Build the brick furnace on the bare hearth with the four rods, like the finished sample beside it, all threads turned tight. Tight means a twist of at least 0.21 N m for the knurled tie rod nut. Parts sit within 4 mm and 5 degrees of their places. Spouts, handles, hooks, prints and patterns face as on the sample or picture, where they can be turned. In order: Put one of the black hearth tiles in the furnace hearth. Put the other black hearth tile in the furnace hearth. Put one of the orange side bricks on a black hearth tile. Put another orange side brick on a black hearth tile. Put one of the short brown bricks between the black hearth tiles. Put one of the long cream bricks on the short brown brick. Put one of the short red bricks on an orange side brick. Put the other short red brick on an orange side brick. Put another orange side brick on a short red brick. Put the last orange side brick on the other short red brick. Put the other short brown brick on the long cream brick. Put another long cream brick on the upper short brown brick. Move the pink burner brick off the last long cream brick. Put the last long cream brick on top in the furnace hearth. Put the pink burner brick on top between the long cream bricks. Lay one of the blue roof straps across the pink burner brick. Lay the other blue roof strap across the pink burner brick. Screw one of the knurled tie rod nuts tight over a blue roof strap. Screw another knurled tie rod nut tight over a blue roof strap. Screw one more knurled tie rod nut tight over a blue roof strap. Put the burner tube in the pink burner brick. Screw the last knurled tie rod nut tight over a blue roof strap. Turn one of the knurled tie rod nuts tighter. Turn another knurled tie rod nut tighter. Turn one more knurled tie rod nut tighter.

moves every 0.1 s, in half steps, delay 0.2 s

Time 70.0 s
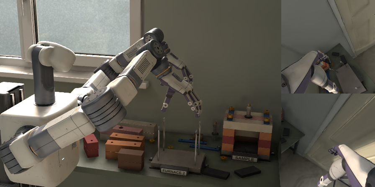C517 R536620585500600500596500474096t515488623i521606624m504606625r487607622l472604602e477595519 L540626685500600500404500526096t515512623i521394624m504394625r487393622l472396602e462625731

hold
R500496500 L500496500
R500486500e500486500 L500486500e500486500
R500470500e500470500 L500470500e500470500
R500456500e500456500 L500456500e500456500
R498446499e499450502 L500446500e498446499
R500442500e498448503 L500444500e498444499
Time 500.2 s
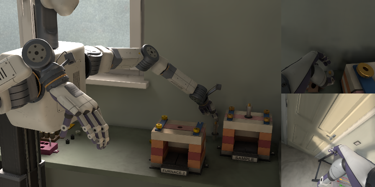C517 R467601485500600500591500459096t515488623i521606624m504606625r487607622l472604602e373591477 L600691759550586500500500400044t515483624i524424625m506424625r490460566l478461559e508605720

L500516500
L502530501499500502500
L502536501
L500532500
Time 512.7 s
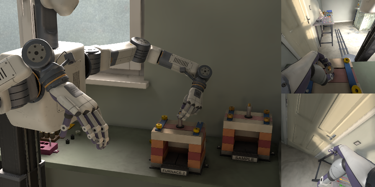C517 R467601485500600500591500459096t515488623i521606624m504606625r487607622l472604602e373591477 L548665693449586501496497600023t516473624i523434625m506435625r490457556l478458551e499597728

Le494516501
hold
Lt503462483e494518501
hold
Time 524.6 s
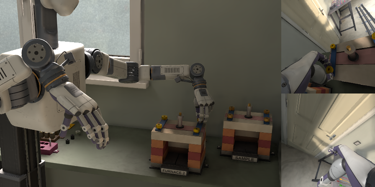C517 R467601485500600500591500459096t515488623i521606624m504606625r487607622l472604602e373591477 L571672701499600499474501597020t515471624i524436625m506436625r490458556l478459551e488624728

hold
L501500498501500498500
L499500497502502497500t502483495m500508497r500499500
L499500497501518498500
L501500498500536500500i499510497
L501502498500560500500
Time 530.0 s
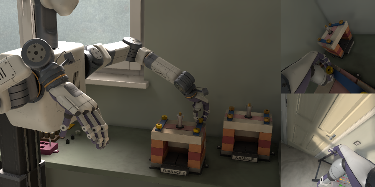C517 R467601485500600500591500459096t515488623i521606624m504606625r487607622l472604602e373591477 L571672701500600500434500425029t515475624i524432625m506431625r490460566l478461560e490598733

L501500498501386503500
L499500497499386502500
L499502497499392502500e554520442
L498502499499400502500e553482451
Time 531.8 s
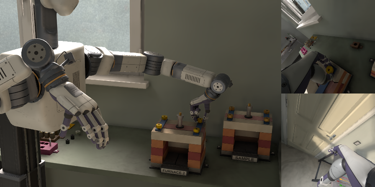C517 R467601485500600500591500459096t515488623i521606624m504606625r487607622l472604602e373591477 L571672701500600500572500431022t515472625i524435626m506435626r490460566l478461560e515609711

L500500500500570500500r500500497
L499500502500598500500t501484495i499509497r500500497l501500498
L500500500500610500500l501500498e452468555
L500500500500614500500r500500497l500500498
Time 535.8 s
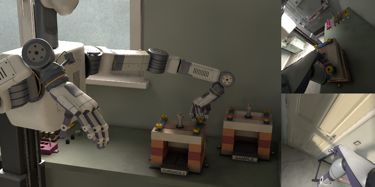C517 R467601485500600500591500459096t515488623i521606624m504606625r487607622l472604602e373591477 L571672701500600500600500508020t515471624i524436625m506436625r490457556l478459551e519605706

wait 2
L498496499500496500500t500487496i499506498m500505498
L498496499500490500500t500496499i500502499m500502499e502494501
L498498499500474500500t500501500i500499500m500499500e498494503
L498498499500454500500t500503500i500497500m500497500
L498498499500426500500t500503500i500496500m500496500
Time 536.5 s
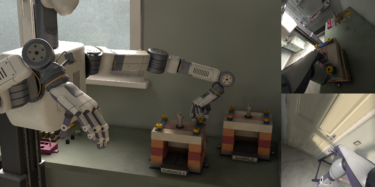C517 R467601485500600500591500459096t515488623i521606624m504606625r487607622l472604602e373591477 L571672701500600500599500511021t515472624i524436625m506436625r490457556l478459551e519605706

L499500502500402500500
L501500503500390500500t501501500
L501500503498386499500
L499500502498386499500r500500503l501502502e426478580
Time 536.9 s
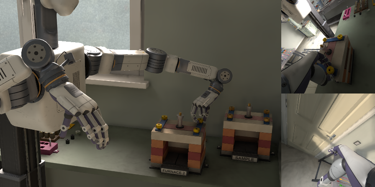C517 R467601484500600500591500459096t515488623i521606624m504606625r487607622l472604602e373591477 L571672700500600500584500554028t514475624i524432625m506432625r490457556l478459551e517605710

L499498502498384499500r500502506l501502505
L498498499498386499500r500501504l501502505
L498498499499386497500r500502505
L497500501499388497500l500500502
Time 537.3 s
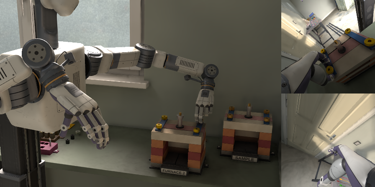C517 R467601485500600500591500459096t515488623i521606624m504606625r487607622l472604602e373591477 L571672701500600500522500598029t515476624i524431625m506431625r490458559l479460553e503602724

L499500502498392499500r500502503l500500502
L500500500498406499500r500500502
L501500498501424498500r500500502l500500502
L499500497501434498500
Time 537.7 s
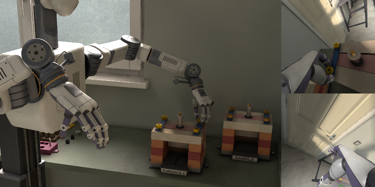C517 R467601485500600500591500459096t515488623i521606624m504606625r487607622l472604602e373591477 L571672701499600500448499585029t515476624i524431625m506431625r490460564l479461557e486595735

L498500499500438500500
L498498499498440499500
L501500498498440499500
L501500498500442500500
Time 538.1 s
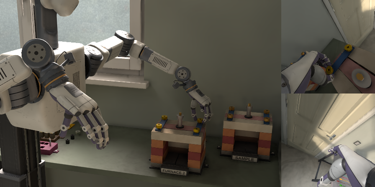C517 R467601485500600500591500459096t515488623i521606624m504606625r487607622l472604602e373591477 L571672701499600501414499551029t515476624i524431625m506431625r490460566l478461559e480591738

L500500500500438500500
L502500501500430500500
L502498501501424498500
L504498501501414498500
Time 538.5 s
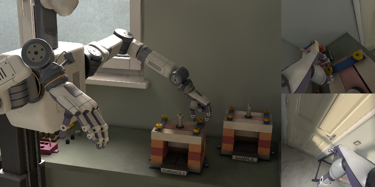C517 R467601485500600500591500459096t515488623i521606624m504606625r487607622l472604602e373591477 L570672700499600500401499513029t515476624i524431625m506431625r490460566l478461559e479589738

L503500499500400500500
L503500499500390500500
L501500498500386500500e577544459
L500502500502386501500
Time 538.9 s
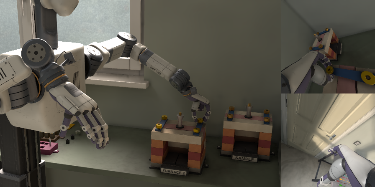C517 R467601485500600500591500459096t515488623i521606624m504606625r487607622l472604602e373591477 L571672701500600500407500464029t515476624i524431625m506431625r490460566l478461559e485594736

L500500500502386501500
L500502500501384503500
L500500500499386502500e566532440
L499502497499386502500
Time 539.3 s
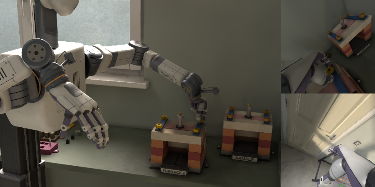C517 R467601485500600500591500459096t515488623i521606624m504606625r487607622l472604602e373591477 L571672701501600500468500405029t515476624i524431625m506431625r490460566l478461559e499602727

L498500499499386502500
L498502499501400503500
L500502500502428501500e529504466
L500502500500458500500
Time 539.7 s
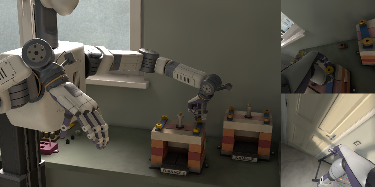C517 R467601485500600500591500459096t515488623i521606624m504606625r487607622l472604602e373591477 L571672701501600500535499406029t515476624i524431625m506431625r490460566l478461559e511608716

L500500500500482500500
hold
L500500500500500500500
hold
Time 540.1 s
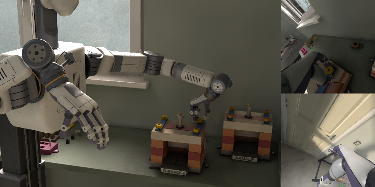C517 R467601485500600500591500459096t515488623i521606624m504606625r487607622l472604602e373591477 L571672701500600500573500431029t515476624i524431625m506431625r490460566l478461559e515609711

hold
hold
L500502500
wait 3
Lt500495500i500504500m500505500
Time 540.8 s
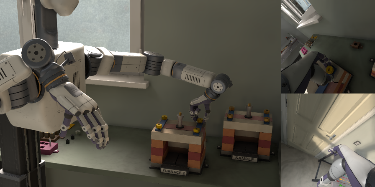C517 R467601485500600500591500459096t515488623i521606624m504606625r487607622l472604602e373591477 L571672701500600500573500431029t515476624i524431625m506431625r490460566l478461559e515609711

hold
L500500500500502500500t500495500i500504500m500505500
L500500500500506500500t500499500i499500500m500501500
L500500500500520500500t500493498i499503499m500503498r500500499
L500502500500536500500t501486496i499506498m500506497r500500497l501499498
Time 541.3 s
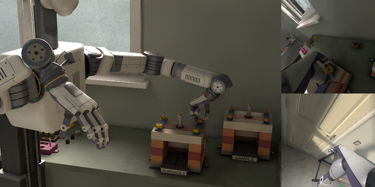C517 R467601485500600500591500459096t515488623i521606624m504606625r487607622l472604602e373591477 L571672701500600500572500431023t515473625i524434625m506435626r490460566l478461559e515609711

L500502500500568500500t501482495i499508498m500508497
L499500502500594500500t501484495i499508498r500500497l501499497
L499500502500610500500i499508498m500508497r500500497e452468555
L501500503500612500500t500484495l500500498
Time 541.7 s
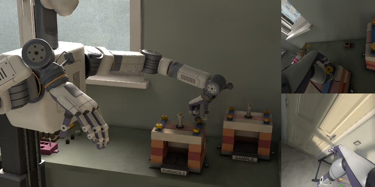C517 R467601485500600500591500459096t515488623i521606624m504606625r487607622l472604602e373591477 L571672700500600500552500415020t516471624i523435625m506436625r490460563l479460558e513608714

L502500501500614500500i499508498r500500497l500500498
L502500501500614500500
L502500501498614499500r500499497l500499498
L502500501498614499500
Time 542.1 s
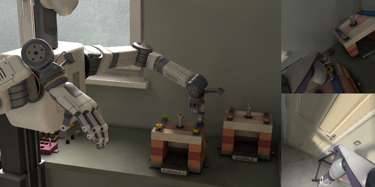C517 R467601485500600500591500459096t515488623i521606624m504606625r487607622l472604602e373591477 L571672701500600500469500405020t516471624i524435625m506436625r490460560l479460554e502602725

L500500500500614500500r500499498l500499498
L501500498500612500500
L501500498498600499500
L501500498497586501500r500499499l500499499
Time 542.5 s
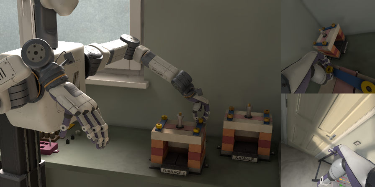C517 R467601485500600500591500459096t515488623i521606624m504606625r487607622l472604602e373591477 L571672701499600501411500455020t516471624i524435625m506436625r490459557l478459552e487595735

L501500498498576499500
L501500498498568499500
L501500498500562500500
L501500498500558500500
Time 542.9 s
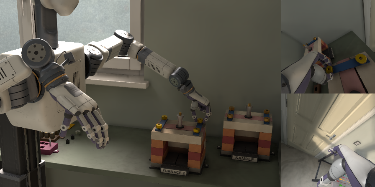C517 R467601485500600500591500459096t515488623i521606624m504606625r487607622l472604602e373591477 L571672701499600500400499506020t515471624i524435625m506436625r490458556l478458551e480590738

L501500498500558500500
L501500498500560500500
L501500498500564500500
L501500498498566499500
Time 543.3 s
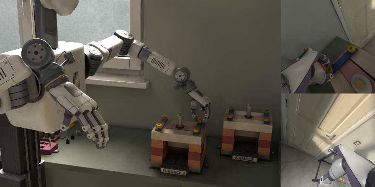C517 R467601485500600500591500459096t515488623i521606624m504606625r487607622l472604602e373591477 L571672701499600500413499550020t515471624i524435625m506436625r490458556l478458551e480590738

L499500497498576499500
L499500497500594500500
L501500498500610500500
L501500498500614500500
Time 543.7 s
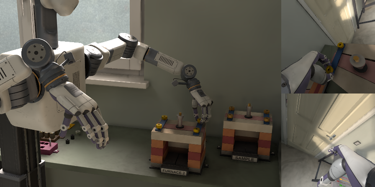C517 R467601485500600500591500459096t515488623i521606624m504606625r487607622l472604602e373591477 L571672701500600500446500584020t516471624i524435625m506436625r490458556l478458551e485594736

L499500497500616500500
L499498497500616500500e590532425
L499500497502616501500
L499498497502616501500e579510416
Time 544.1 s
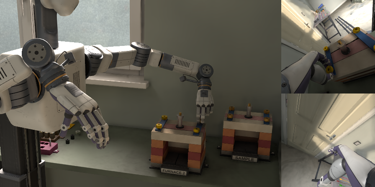C517 R467601485500600500591500459096t515488623i521606624m504606625r487607622l472604602e373591477 L571672701501600499521501598020t516471624i524436625m506436625r490458556l478458551e500602727

L498498499503614499500
L498498499503616499500
L498498499503604499500
L500498500503578502500
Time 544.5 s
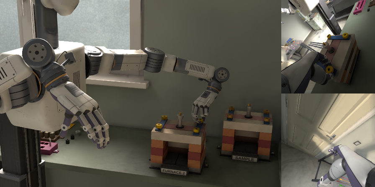C517 R467601485500600500591500459096t515488623i521606624m504606625r487607622l472604602e373591477 L571672701501600499584500554020t516471624i524436625m506437625r490458556l478458551e515605712

L500498500503548502500t498483495m500506498r499499499
L500498500503522499500
hold
hold
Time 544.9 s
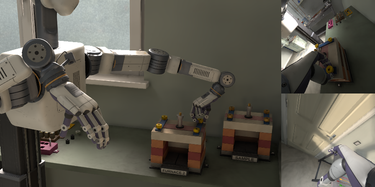C517 R467601485500600500591500459096t515488623i521606624m504606625r487607622l472604602e373591477 L571672701499600499600501509020t516471624i524435625m506437625r490457556l478458551e520605705

hold
L498498499500498500500t499491498i500504499m500504499
L497498501500492500500t500499500i500501500m500501500
L499498502500474500500t500502500i500498500m500498500
L500500500503452499500t500503500i500496500m500496500
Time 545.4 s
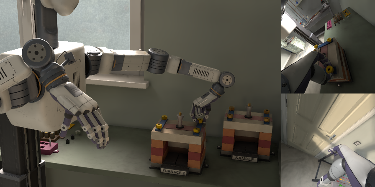C517 R467601485500600500591500459096t515488623i521606624m504606625r487607622l472604602e373591477 L571672701500600499600500509020t516471624i524435625m506436625r490457556l478458551e520605706

L500500500501424498500e489498521
L499500502500402500500i500498500
L498500503500390500500
L499500502500386500500m500499500r500501504l501502502
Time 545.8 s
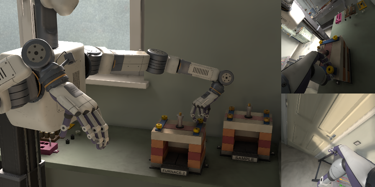C517 R467601484500600500591500459096t515488623i521606624m504606625r487607622l472604602e373591477 L571672700500600500592500538027t515475625i524432625m506433626r490457556l478458551e518605707

L499500502498386499500r500502504l501502503
L500498500498384499500r500501504
L500498500498386499500r500501505l501502503
L500498500499386497500l501502503
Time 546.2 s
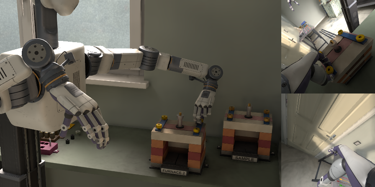C517 R467601485500600500591500459096t515488623i521606624m504606625r487607622l472604602e373591477 L571673701500600501549500587028t515475625i524431625m506432626r490458558l478459552e507604720

L497500501499386497500r500501505l501502503
L498500499499390497500r500500502l500500502
L498500499498406499500r500500502
L498500499498422499500l500500501e458480520
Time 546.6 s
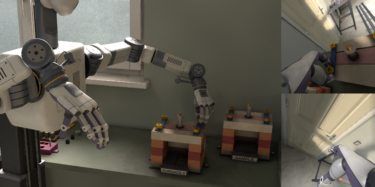C517 R467601485500600500591500459096t515488623i521606624m504606625r487607622l472604602e373591477 L571672701500600501465499594029t515475625i524431625m506431626r490460564l479462557e490597733

L500500500501434498500l500500501
L501500498501438498500r500500501l500500501
L501498498500442500500
L499500497498442499500l501499501
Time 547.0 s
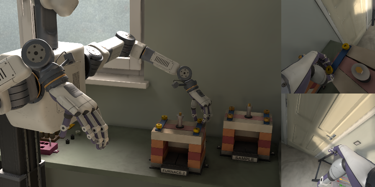C517 R467601485500600500591500459096t515488623i521606624m504606625r487607622l472604602e373592477 L571673701500600500419499559029t515475625i524431625m506431626r490460565l478462558e481592738

L500498500498442499500
L500500500500440500500
L502500501500432500500
L503500499500426500500
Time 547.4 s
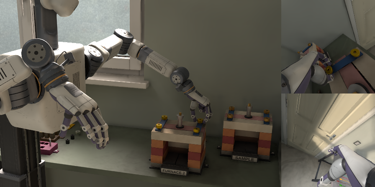C517 R467601485500600500591500459096t515488623i521606624m504606625r487607622l472604602e373592476 L571672701500600500403500523029t515475625i524431625m506431626r490460566l479461559e479589738

L503498499501416498500
L503498499501402498500
L502500501500392500500
L502502501500386500500e576544461
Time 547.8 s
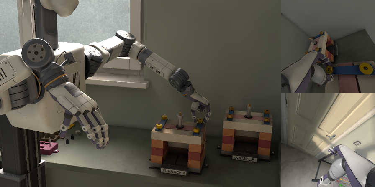C517 R467601485500600500591500459096t515488623i521606624m504606625r487607622l472604602e373592476 L571672701500600500403500474029t515475625i524431625m506431626r490460566l479461560e483592737

L500502500502384501500
L501500498502386501500
L498502499501386503500
L498502499499386502500e568528440
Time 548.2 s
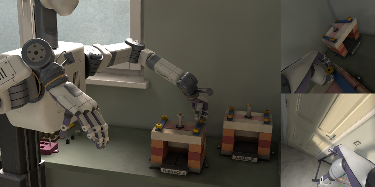C517 R467601485500600500591500459096t515488623i521606624m504606625r487607622l472604602e373591477 L571672701501600500448500415029t515475625i524431625m506431626r490460566l479461560e495600730

L498502499499386502500
L501500498499386502500
L501502498499398502500
L500502500501424503500
